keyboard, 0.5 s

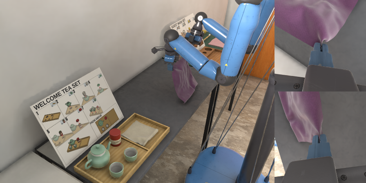R 319 654 1476, -28 94 -21, -82 -13 56, 2. L 189 654 1281, 8 94 34, -28 35 -89, 2. Base. Camera 863, 0 54 84, 100 -1 0

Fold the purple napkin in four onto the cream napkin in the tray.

R> a72 f72 w47 i4 e1 l1 z2 L> a71 f72 w49 k3 q1 j3 z2
